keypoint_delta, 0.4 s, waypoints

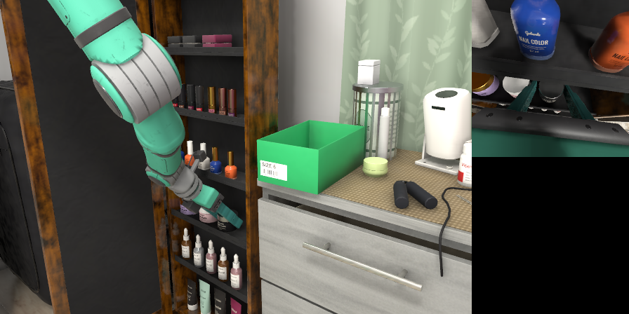R -45 501 1027, 49 73 47, 70 0 -71, 71. Camera 923, -1 30 95, 100 4 0

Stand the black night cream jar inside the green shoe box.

R502504502501500500501500500
